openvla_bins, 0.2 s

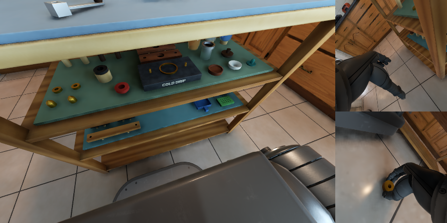R 382 522 660, 0 58 81, -60 -65 46, 29, tips 13 16 105, 21 57 107, 5 59 106, -8 34 56, -18 33 50. L -547 125 253, 0 58 81, 29 78 -56, 81, tips 13 10 103, 18 -89 104, 3 -89 105, -11 -90 102, -24 -88 86. Base. Head -17 54. Camera 853, 0 -58 -81

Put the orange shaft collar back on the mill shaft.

128 128 128 128 128 128 71 128 132 128 128 127 128 128 127 128 128 128 128 128 128 128 128 128 128 128 128 128 255 128 128 128 128 128 128 128 128 128 128 128 128 128 128 128 128 128 128 128 128
